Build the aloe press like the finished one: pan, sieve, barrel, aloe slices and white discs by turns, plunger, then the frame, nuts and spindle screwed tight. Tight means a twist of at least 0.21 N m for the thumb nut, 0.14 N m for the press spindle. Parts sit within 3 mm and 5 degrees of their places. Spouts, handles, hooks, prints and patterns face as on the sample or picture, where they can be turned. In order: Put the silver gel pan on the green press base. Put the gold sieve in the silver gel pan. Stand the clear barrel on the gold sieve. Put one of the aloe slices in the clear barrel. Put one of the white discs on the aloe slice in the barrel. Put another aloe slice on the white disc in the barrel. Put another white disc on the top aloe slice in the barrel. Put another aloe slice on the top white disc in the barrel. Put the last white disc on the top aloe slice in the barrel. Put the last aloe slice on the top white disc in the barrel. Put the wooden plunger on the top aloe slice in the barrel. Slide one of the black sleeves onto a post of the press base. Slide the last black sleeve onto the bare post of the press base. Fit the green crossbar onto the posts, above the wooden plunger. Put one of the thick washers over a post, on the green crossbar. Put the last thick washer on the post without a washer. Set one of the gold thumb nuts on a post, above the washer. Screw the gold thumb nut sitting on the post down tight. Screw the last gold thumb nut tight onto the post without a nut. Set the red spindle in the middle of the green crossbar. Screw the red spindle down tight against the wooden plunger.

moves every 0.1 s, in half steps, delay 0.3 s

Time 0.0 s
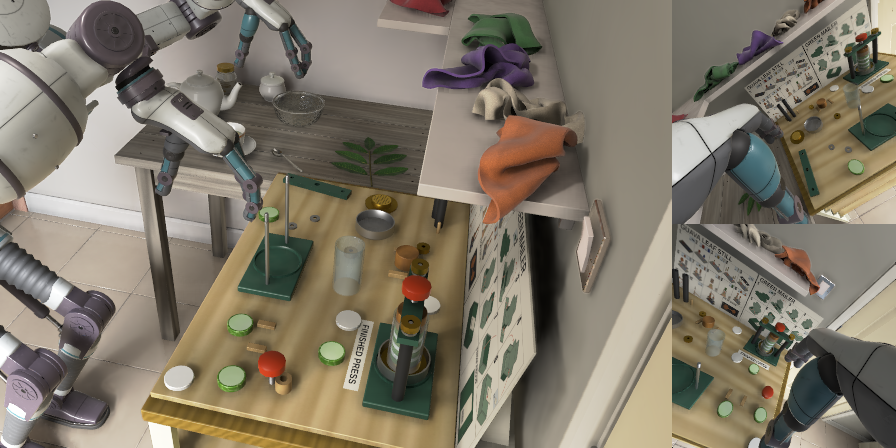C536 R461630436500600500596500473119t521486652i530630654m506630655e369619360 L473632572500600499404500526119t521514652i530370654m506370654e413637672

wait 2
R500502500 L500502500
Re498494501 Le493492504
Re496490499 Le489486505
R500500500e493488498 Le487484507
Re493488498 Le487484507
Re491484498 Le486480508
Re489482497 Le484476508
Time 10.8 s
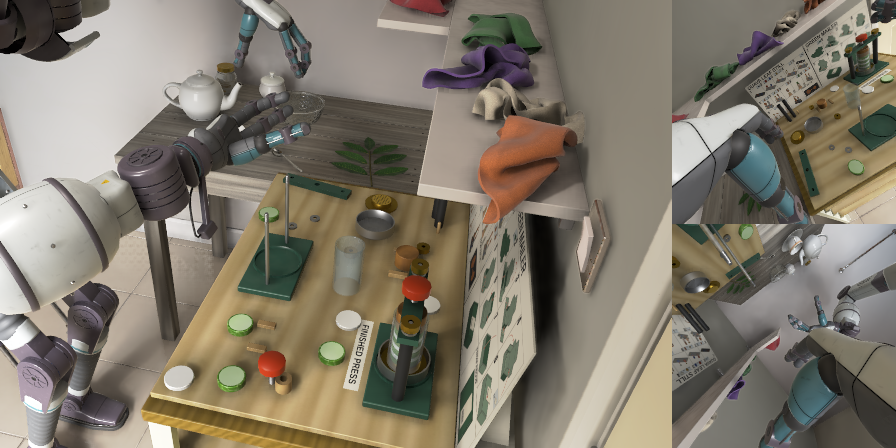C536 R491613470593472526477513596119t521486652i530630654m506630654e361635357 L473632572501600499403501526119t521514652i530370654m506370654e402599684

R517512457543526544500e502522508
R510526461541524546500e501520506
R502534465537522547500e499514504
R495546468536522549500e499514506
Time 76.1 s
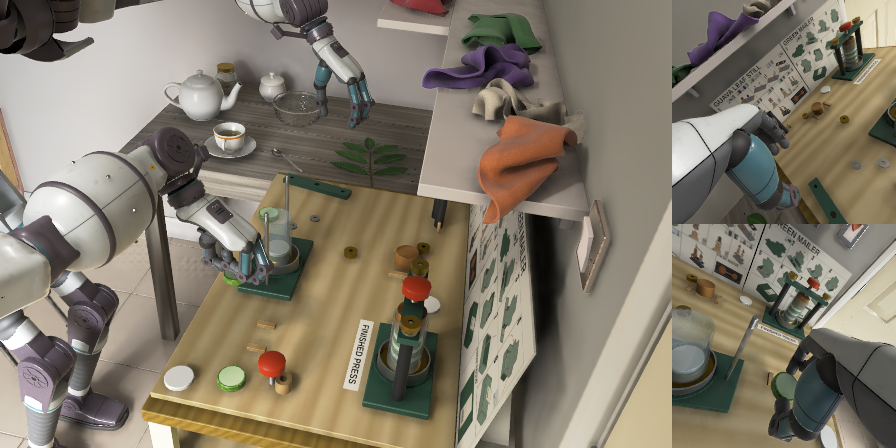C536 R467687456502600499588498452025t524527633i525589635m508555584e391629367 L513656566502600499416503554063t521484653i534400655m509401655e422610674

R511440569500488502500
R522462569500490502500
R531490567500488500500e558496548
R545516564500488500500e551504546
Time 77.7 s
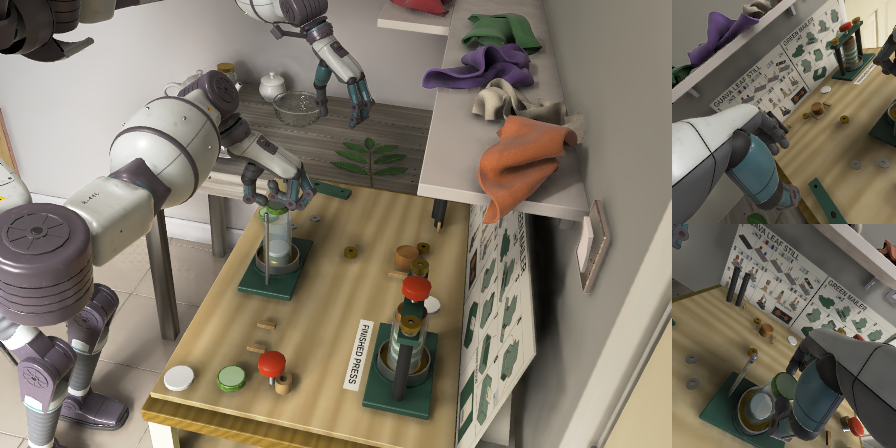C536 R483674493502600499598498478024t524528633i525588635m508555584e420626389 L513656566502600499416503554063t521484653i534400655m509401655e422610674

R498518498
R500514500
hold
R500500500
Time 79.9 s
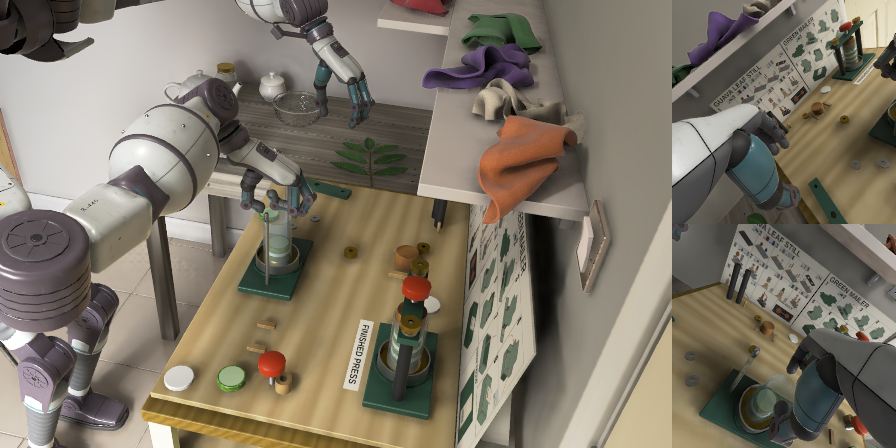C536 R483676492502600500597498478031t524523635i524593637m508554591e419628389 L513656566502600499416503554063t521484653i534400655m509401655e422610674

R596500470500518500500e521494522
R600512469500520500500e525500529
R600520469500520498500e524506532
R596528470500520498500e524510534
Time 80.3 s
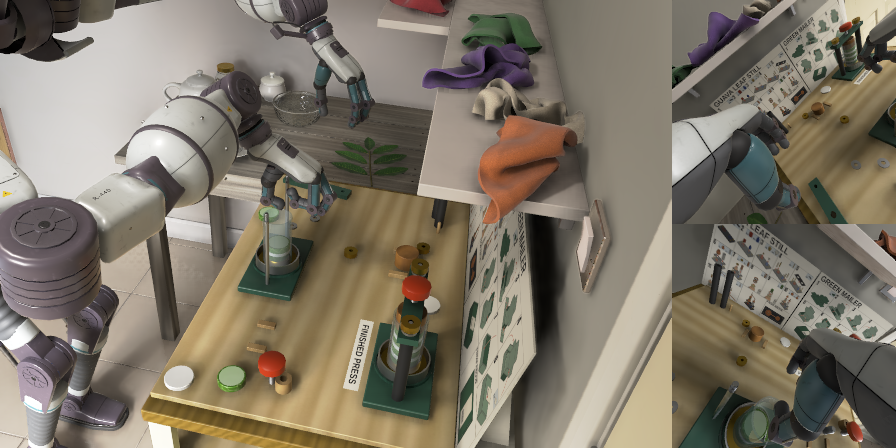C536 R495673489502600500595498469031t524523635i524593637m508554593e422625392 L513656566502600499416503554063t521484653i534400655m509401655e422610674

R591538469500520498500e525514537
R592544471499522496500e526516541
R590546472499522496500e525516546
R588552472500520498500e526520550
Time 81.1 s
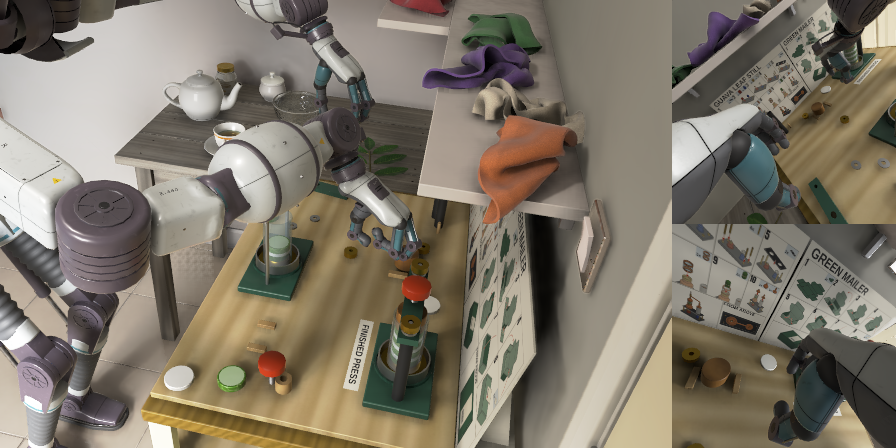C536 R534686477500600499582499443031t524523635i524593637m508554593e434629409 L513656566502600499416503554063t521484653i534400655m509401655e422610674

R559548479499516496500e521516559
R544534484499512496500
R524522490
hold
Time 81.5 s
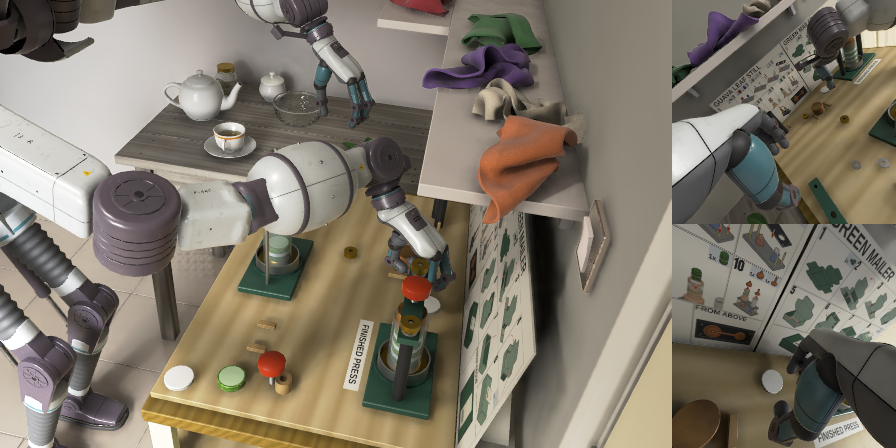C536 R553699470500600500571500430031t524523635i524593637m508554593e440634423 L513656566502600499416502554063t521484653i534400655m509401655e422610674

hold
hold
R500502500
hold
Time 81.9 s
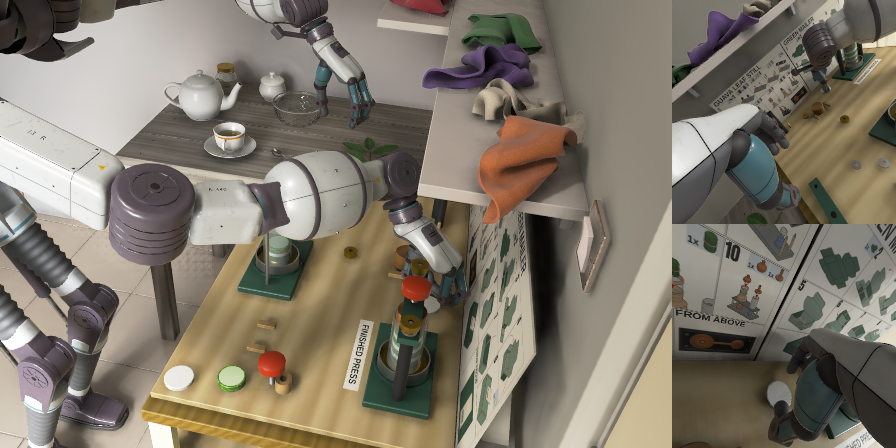C536 R560704468501600499568499426031t523523635i524593637m508554593e442635429 L514656566502600499416503554063t521484653i534400655m509401655e422610674

hold
R500502502
hold
hold
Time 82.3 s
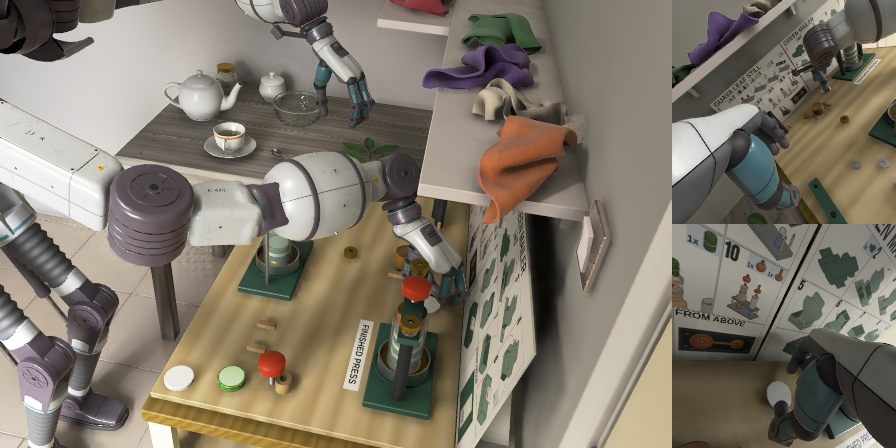C536 R560704467502600499568498426031t523523635i524593637m508554593e442635429 L513656566502600499416503554063t521484653i534400655m509401655e422610674

hold
R500516498498502500500
R500530498
R498532500
R500522500
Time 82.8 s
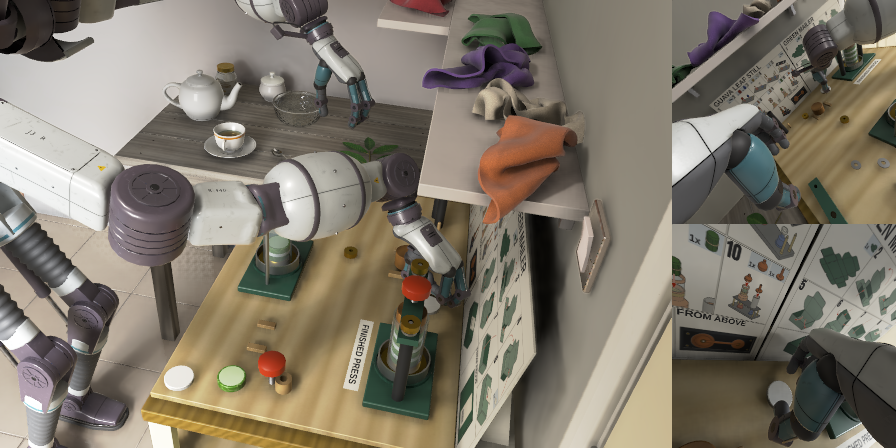C536 R560704468502600499568498426031t523523635i524593637m508554593e442635429 L513656566502600499416503554063t521484653i534400655m509401655e422610674

R500512500
hold
hold
hold
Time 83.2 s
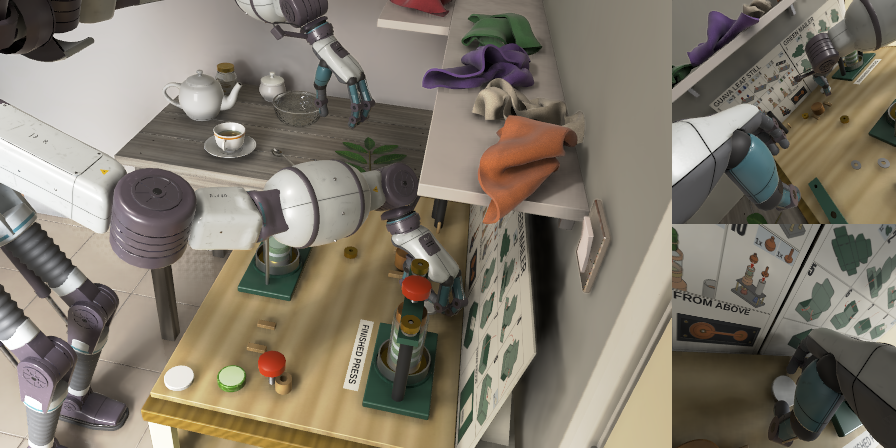C536 R560710467501600498567498426031t523523635i524593637m508554593e442638431 L514656566502600499416503554063t521484653i534400655m509401655e422610674

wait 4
R500498500
hold
hold
hold
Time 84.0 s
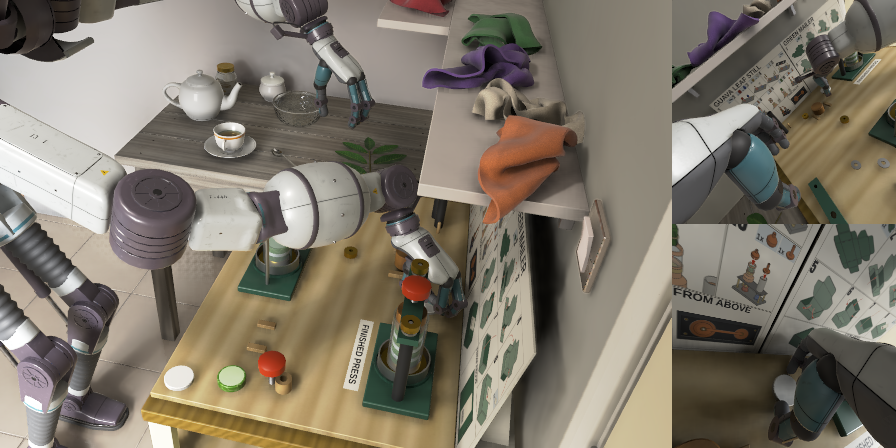C536 R560711467501600498567498426031t523523635i524593637m508554593e441639431 L513656566502600499416503554063t521484653i534400655m509401655e422610674

Rt501503498i501497498
Rt501505498i501495498
hold
Ri500495500
Ri500499500
Rt500504499i501496499m500500498
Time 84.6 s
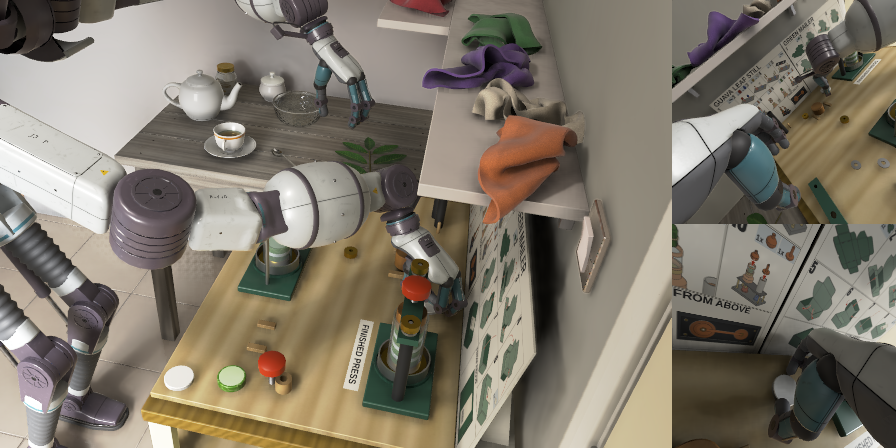C536 R560710467501600498567498426025t524526633i525590635m508554593e441638431 L513656566502600499416503554063t521484653i534400655m509401655e422610674

Rt500508498i501493497m500499496
Rt500509498i501492497
R498496500i501491497m500500496
R496484501500498500500m500500496
R486470503500496500500m500500496
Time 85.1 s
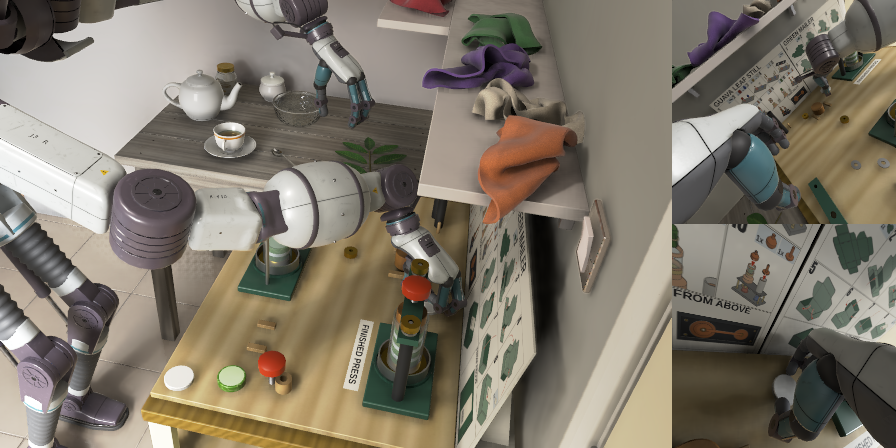C536 R560710467502600498567498426025t524527633i525589635m508554591e441638431 L513656566502600499416503554063t521484653i534400655m509401655e422610674

R467460509500492500500m500500496e490480455
R446452514500486500500e482478436
R431442520500482502500m500500496e474480430
R421440524500480502500e470480431
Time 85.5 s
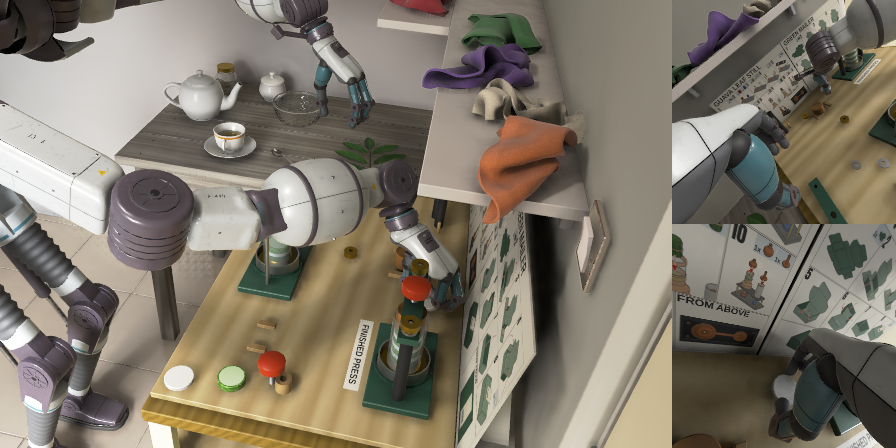C536 R558707468502600498568498427025t524527634i525589635m508554586e441637429 L514656566502600499416503554063t521484653i534400655m509401655e422610674

R418442527500480502500m500501497e471478435
R416444527500480502500e472480441
R414446530501480504500e472480447
R412448530501480504500m500501499e473480453
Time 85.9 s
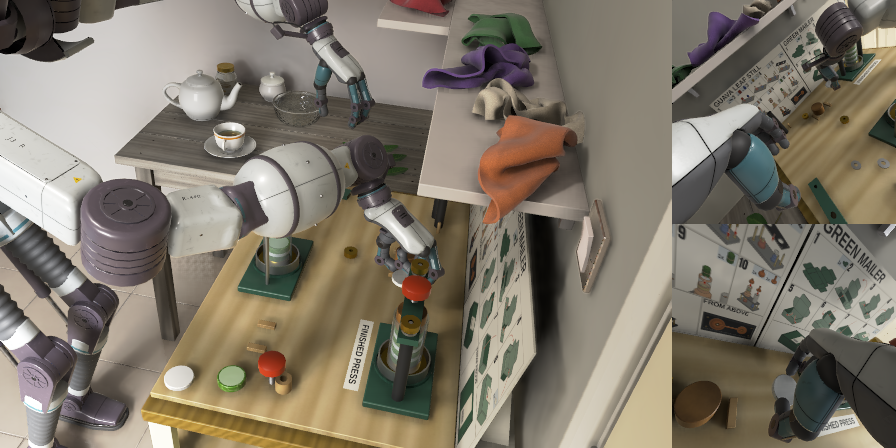C536 R544695472503600498577497436025t524527634i525589635m508554581e436633414 L513656566502600499416503554063t521484653i534400655m509401655e422610674

R412450530501478504500e476480456
R409458531501478504500e477484460
R409458533500480502500e478484466
R409462535500480502500e481486471
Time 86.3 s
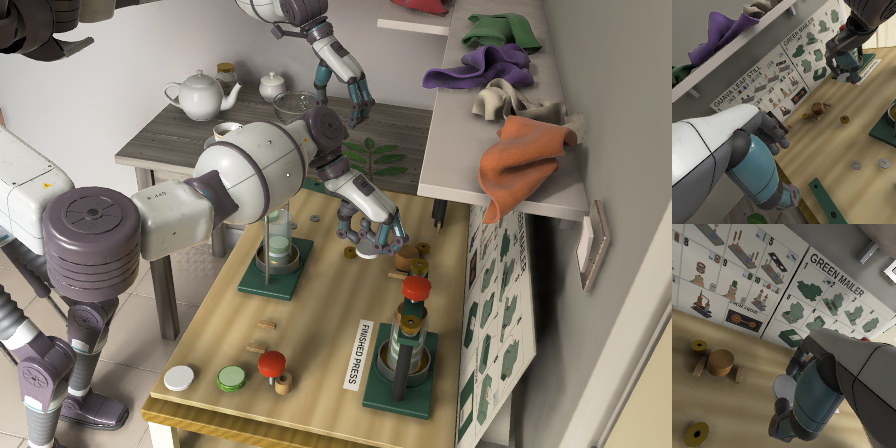C536 R526683479503600498586496448025t524527634i525589635m508555579e430629402 L514656566502600499416503554063t521484653i534400655m509401655e422610674

R406470536501480504500e482490475
R406482536501480504500e483496479
R413490532500482502500e486500485
R428504524500484502500e487506487
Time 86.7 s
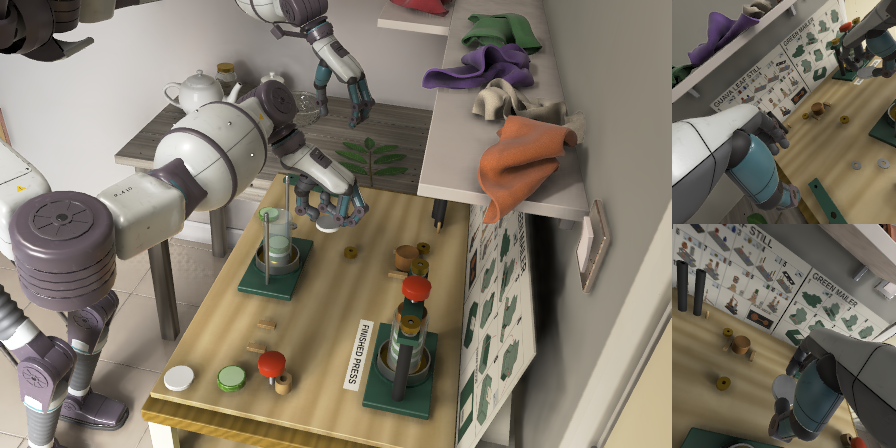C536 R506674486503600499593496462026t524527634i525589635m508556579e425625394 L513656566502600499416503554063t521484653i534400655m509401655e422610674

R449510518500488502500e490508492
R472510510e495506497
R489508505500498502500
hold
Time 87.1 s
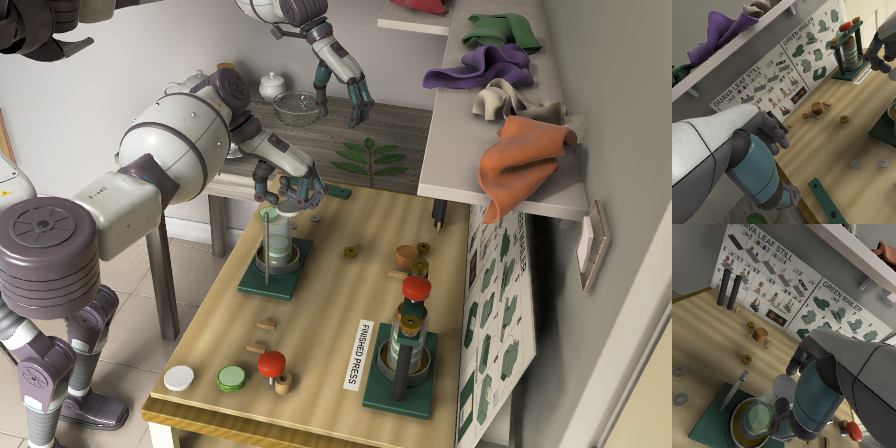C536 R487672492503600499597497475026t524527634i525589635m508556579e421625390 L513657566502600499416503554063t521484653i534400655m509401655e422610674

R500500500500500502500
hold
hold
R500508500
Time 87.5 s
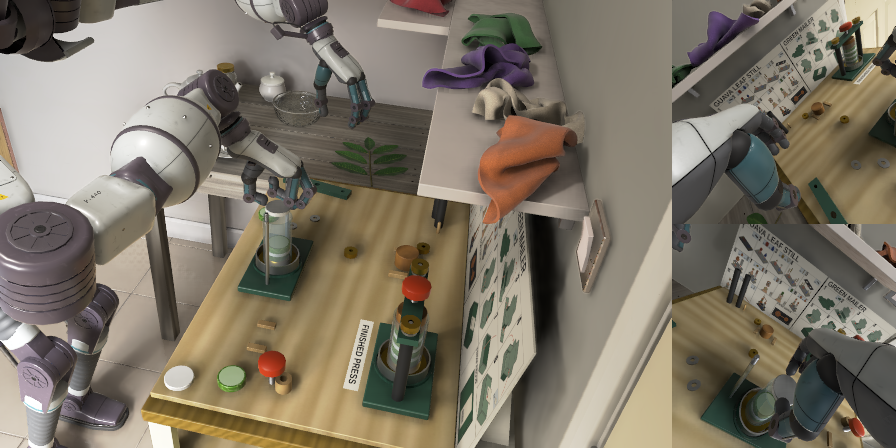C536 R483674494503600499598497478026t524527634i525589635m508556579e420626390 L513656566502600499416503554063t521484653i534400655m509401655e422610674

R498518500
R498520498
R500516498
R500510500
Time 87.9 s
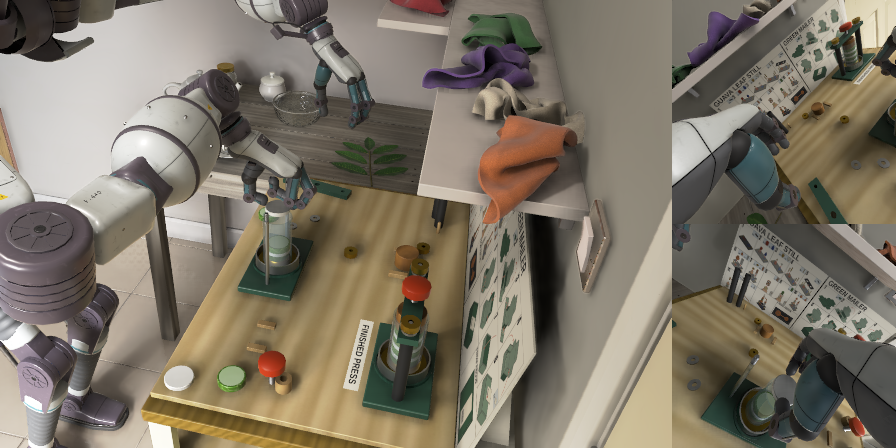C536 R483674494502600500598498478026t524527634i525589635m508556579e420627390 L513656566502600499416503554063t521484653i534400655m509401655e422610674

hold
hold
hold
Rt500505499i501496499
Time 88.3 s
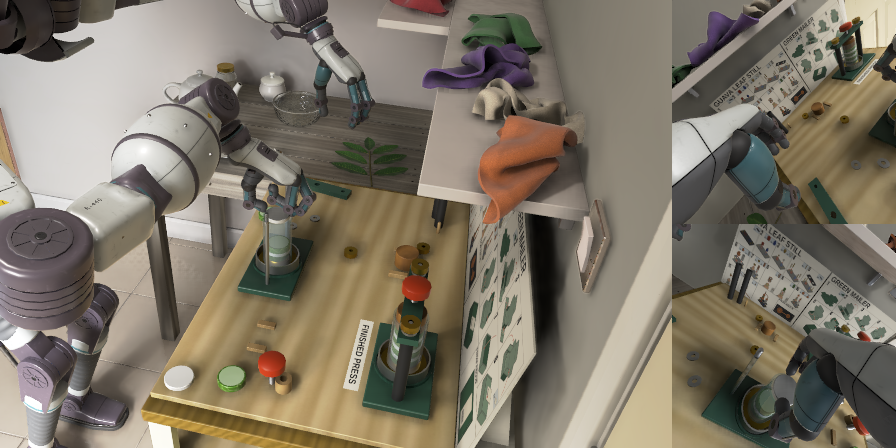C536 R483678493502600500598498478026t524527634i525589635m508556579e420629390 L513656566502600499416503554063t521484653i534400655m509401655e422610674

Rt500501500i500499500
Rt500499500i500501500
hold
Rt500498500i500502500m500500501
Rt500496501i499504501m500499506
Rt500497501m500498509
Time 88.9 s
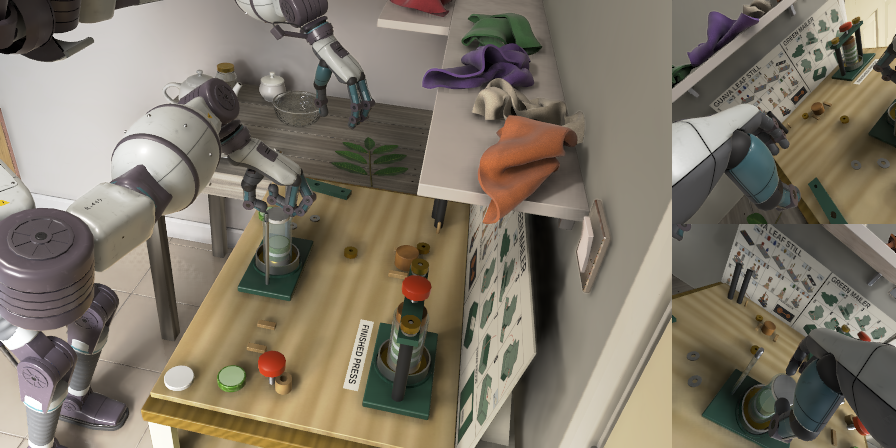C536 R483678494502600500598498478026t524526634i525589635m508556579e420629390 L513656566502600499416503554063t521484653i534400655m509401655e422610674

Rm500498509
R500492498m500500507
R501478496500502500500m500501505
R498462480500506500500e497474488
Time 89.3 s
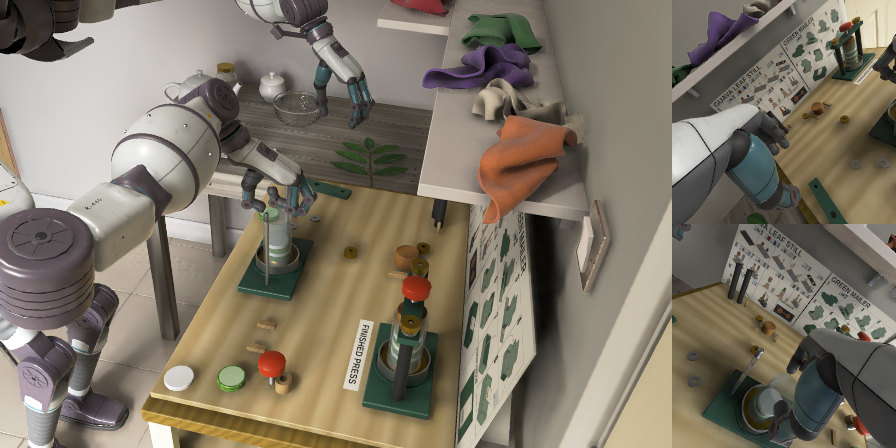C536 R483678494502600500598498478031t524523635i524593636m508554586e420629390 L513656566502600499416503554063t521484653i534400655m509401655e422610674

R494450454500512500500e483466471
R488450427500516500500e463470455
R477464409500518500500e444478443
R469484398500518500500e431484438
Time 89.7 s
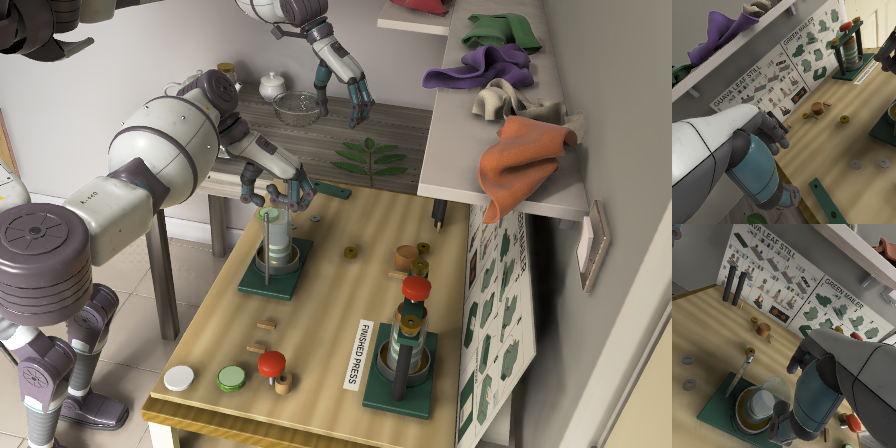C536 R483672490502600500597498475031t524523635i524594636m508554592e419626389 L514657566502600499416503554063t521484653i534400655m509401655e422610674

R466500395500520502500e422494438
R467516397498520502500e419502440
R467528401498520500500e418502447
R468538405498520500500e417506451
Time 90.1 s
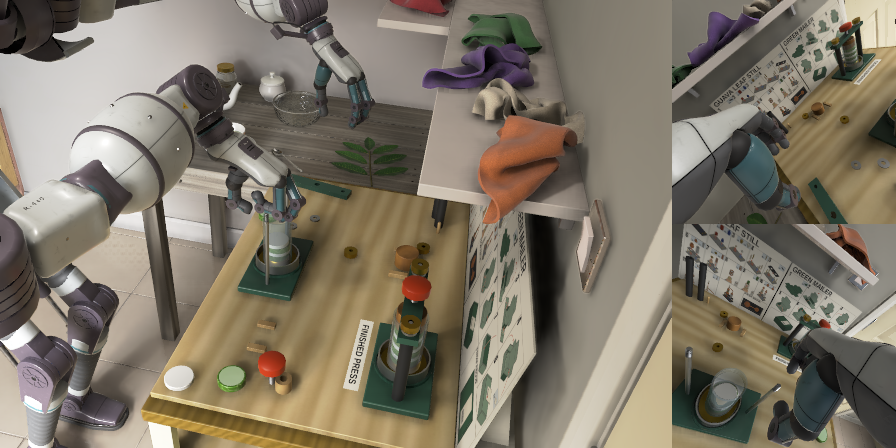C536 R477665470503600500592498462031t524523635i524594636m508554592e408621377 L513656566502600499416503554063t521484653i534400655m509401655e422610674

R467544407500518500500e415508458
R469552409500518500500e418506463
R474558410500520500500e424506470
R481566414498520500500e433512476
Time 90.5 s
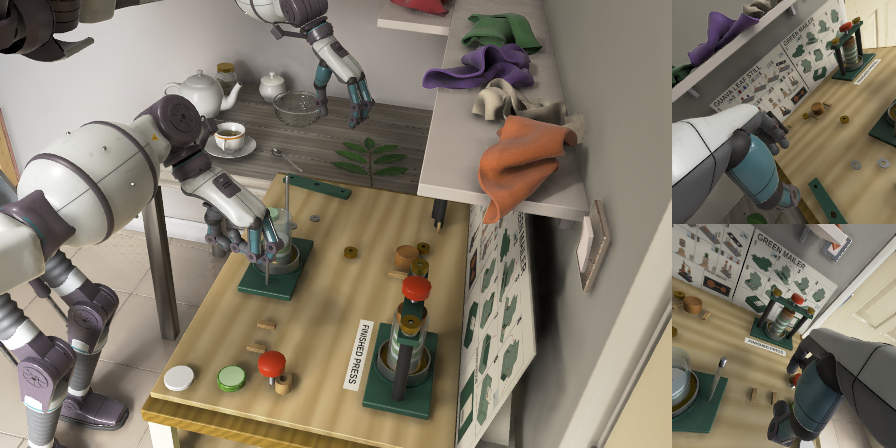C536 R470672449502600499586498449031t524523635i524594636m508554592e390622365 L513656566502600499416503554063t521484653i534400655m509401655e422610674

R490572418498520500500e445514484
R498576429500518500500e459518491
R511578440500518500500e481518498
R517570457500514500500e499522506
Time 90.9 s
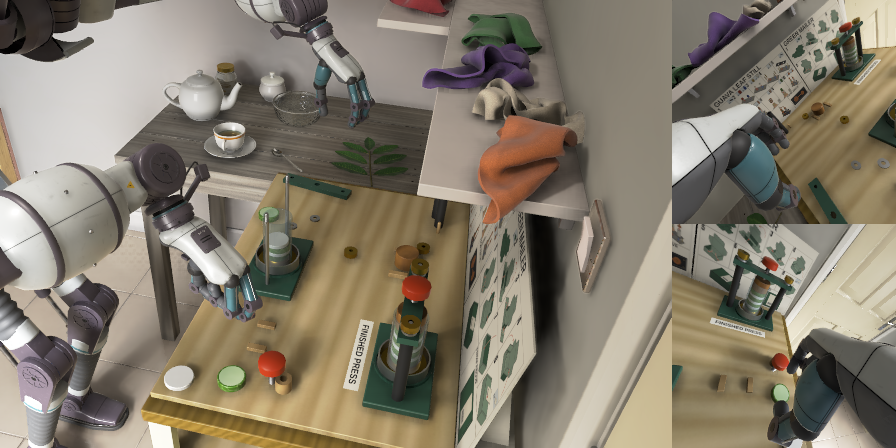C536 R465685429502600499577498437031t524523635i524594636m508554592e372623358 L513656566502600499416503554063t521484653i534400655m509401655e422610674

R519548475500510498500
R514528491498506498500
R506512499
hold
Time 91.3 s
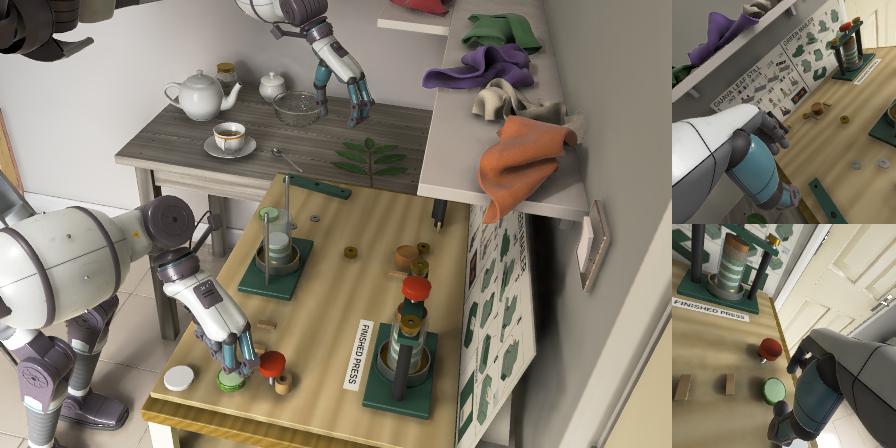C536 R467701417501600499569499428031t524523635i524594636m508555592e367627357 L513656566502600499416503554063t521484653i534400655m509401655e422610674

R500500498
hold
hold
R500510502502502500500
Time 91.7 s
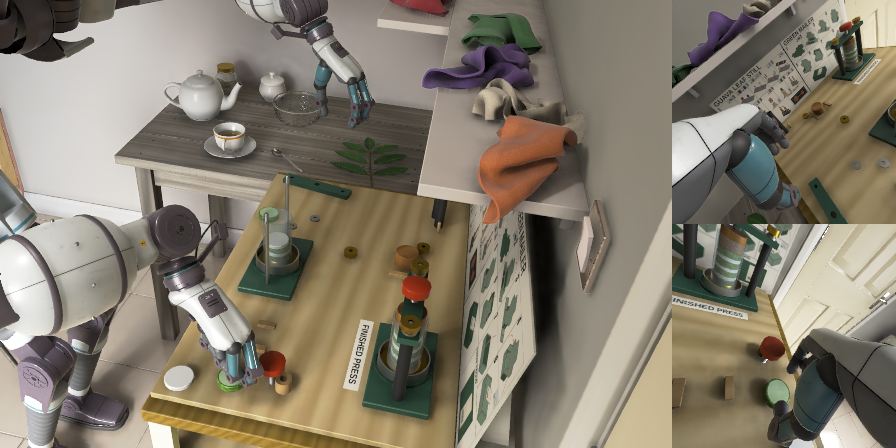C536 R469703417502600498568497427031t524523635i524594636m508555592e368630358 L513656566502600499416503554063t521484653i534400655m509401655e422610674

R500522502
R500528500
R500528500
R500522502
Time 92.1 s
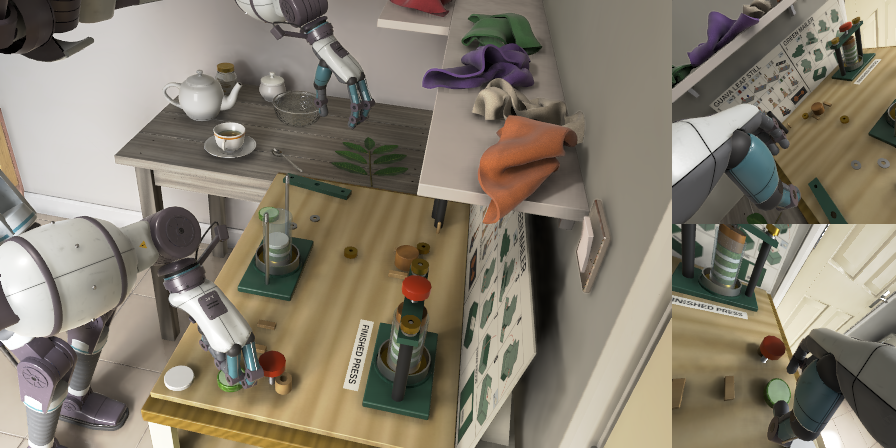C536 R469705417502600499567498426031t524523635i524594636m508555592e368630358 L513656566502600499416503554063t521484653i534400655m509401655e422610674

R500516502
R500508500
hold
hold
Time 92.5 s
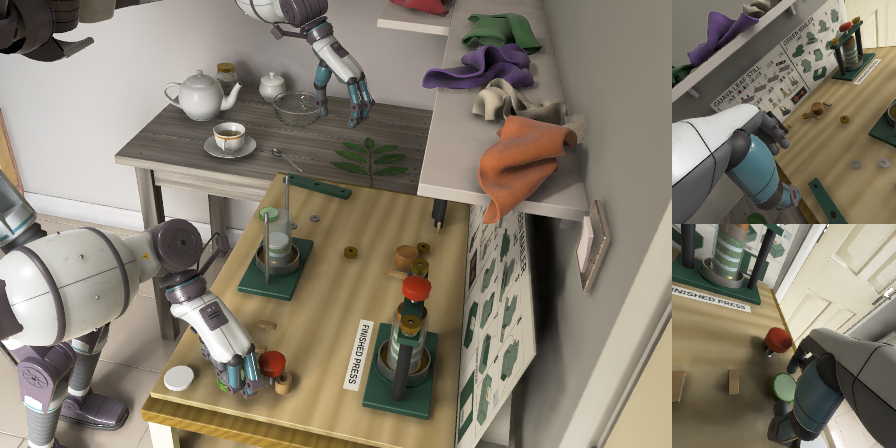C536 R469710417502600499567498426031t524523635i524594636m508555592e368633359 L513656566502600499416503554063t521484653i534400655m509401655e422610674

hold
Rt500504499i501496499
Rt500505499i501495499
hold
Rt500499500i500501500
Rt500501500i500499499m500500497
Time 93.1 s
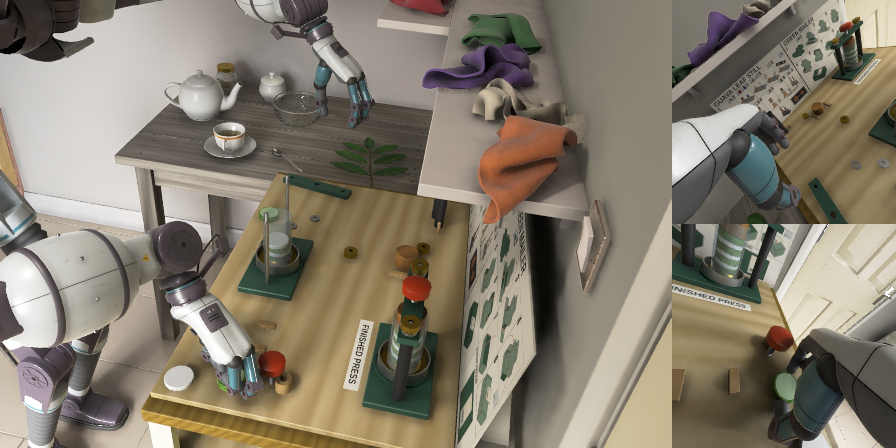C536 R469711417502600499567498426028t524525634i525591636m508555592e368633359 L513656566502600499416503554063t521484653i534400655m509401655e422610674

Rm500499496
R498492500t500504499i500496499m500500496
R496480501m500500496
R488460509500498502500m500500496e496478493
R474440522500496502500m500500496e494474491
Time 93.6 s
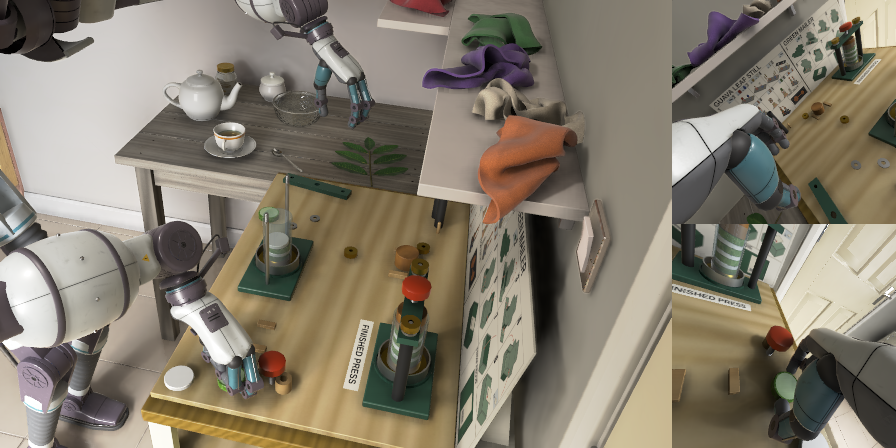C536 R469711417502600499567498426027t524525634i525591635m508554590e368633359 L513656566502600499416503554063t521484653i534400655m509401655e422610674

R468426538500492500500e494474491
R467420555500486500500e503474495
R474416565500482502500e518476500
R482420574500482502500e534480507
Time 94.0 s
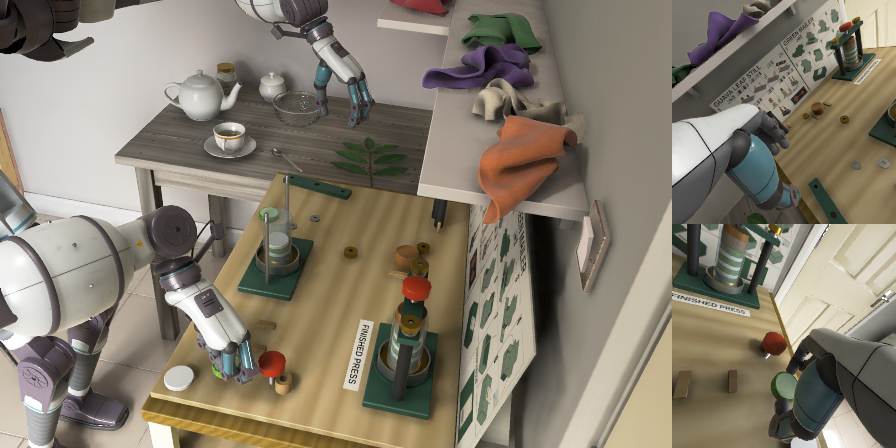C536 R466702419502600499568498427025t524527634i525590635m508554585e367629357 L514656566502600499416503554063t521484653i534400655m509401655e422610674

R491424580500480502500e548484514
R500426584500480502500e562484519
R508432588500480502500e574488527
R514436591500482502500e583488533
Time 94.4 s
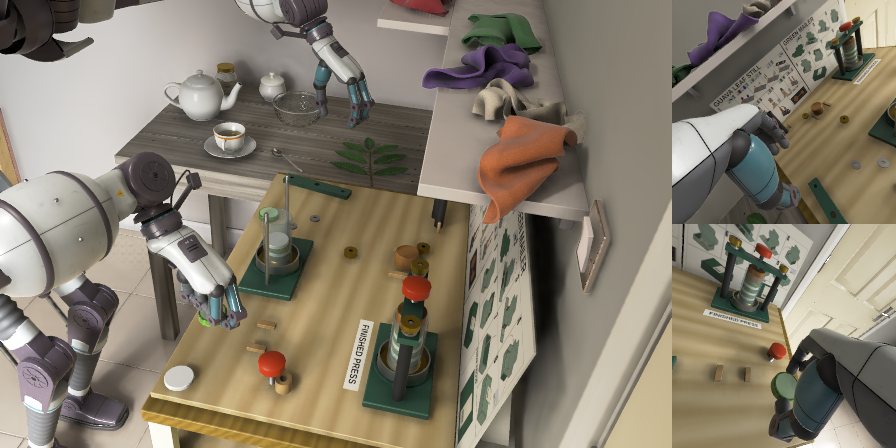C536 R460685433502600499576498435025t524527634i525589635m508554584e370625357 L513657566502600499416502554063t521484653i534400655m509401655e422610674

R521440592500482500500e590486543
R525448595500480500500e591488547
R532458595500480500500e590490554
R540470598500482502500t500503499i500497499e592492561
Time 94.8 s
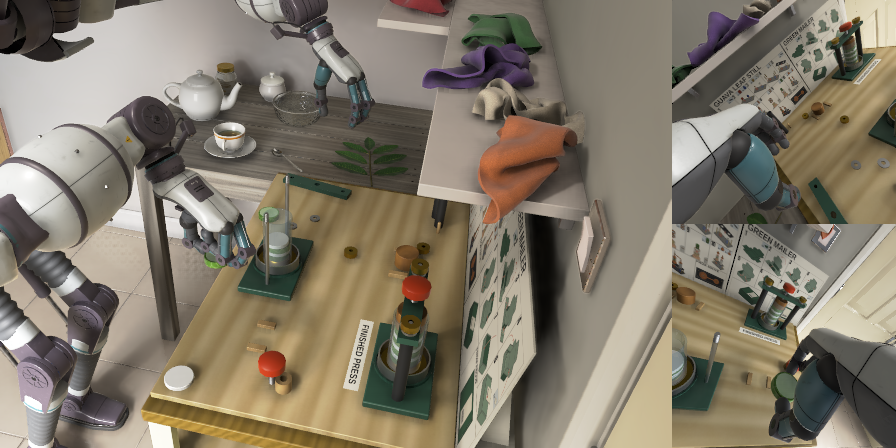C536 R461670451502600500585498447024t524527634i525589635m508554584e386622363 L513656566502600499416503554063t521484653i534400655m509401655e422610674

R548486596502482500500e582498564
R553508591502480500500e569508560
R552534576502482500500e553520552
R549556561502482500500
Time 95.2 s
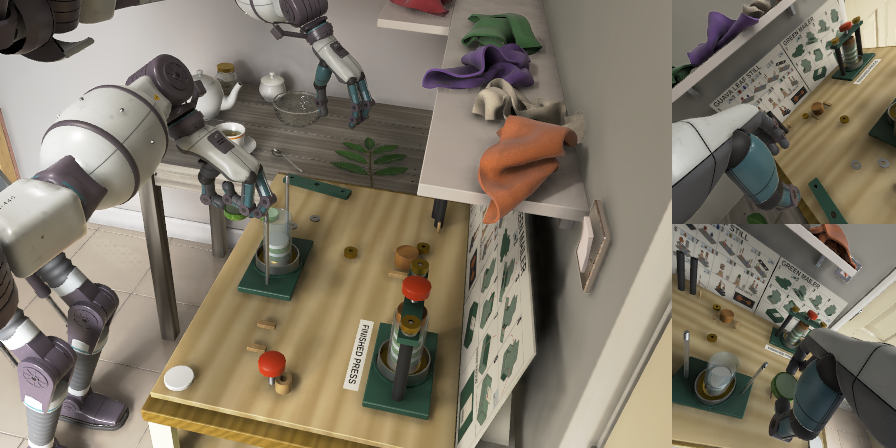C536 R468661472501600499592499460024t524527633i525589635m508554584e406619375 L513656566502600499416503554063t521484653i534400655m509401655e422610674

R540560540502484498500
R526550523502490498500
R512532510502494498500
R504516501
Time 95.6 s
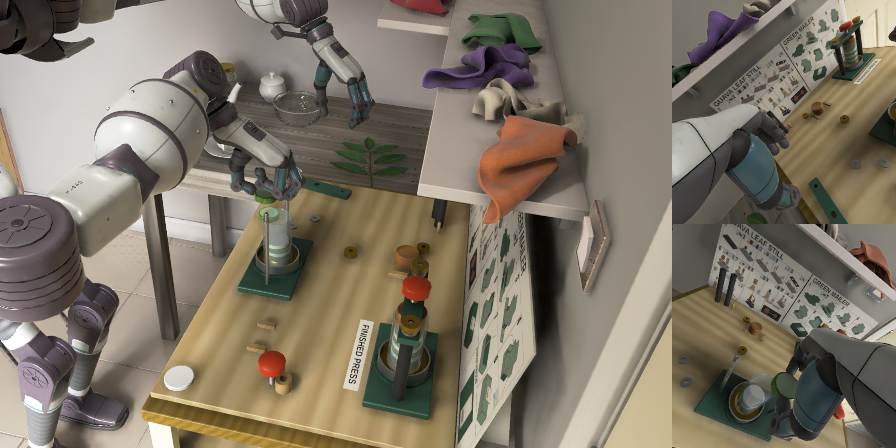C536 R479667490501600500596499473023t524528633i525589635m508554584e419623387 L513657566502600499416502554063t521484653i534400655m509401655e422610674

hold
hold
hold
R500508498
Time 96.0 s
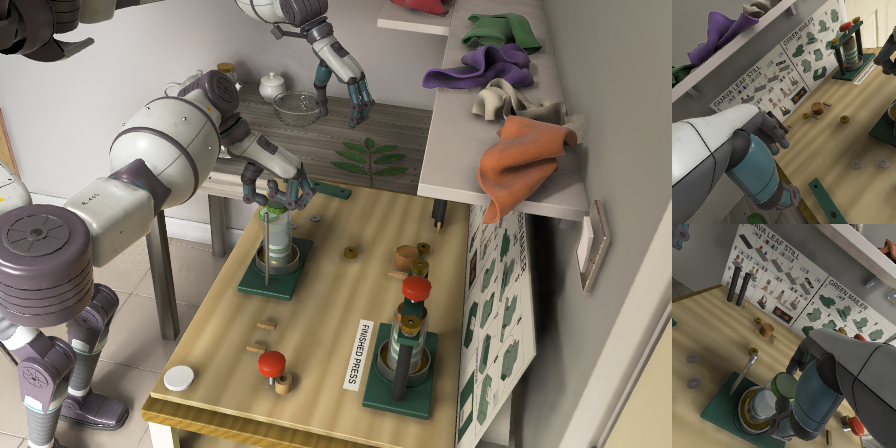C536 R483674493501600500598499478023t524528633i525588635m508554584e420627389 L513656566502600499416503554063t521484653i534400655m509401655e422610674

R500516498
R500520498e498504498
R500516498
R500508500
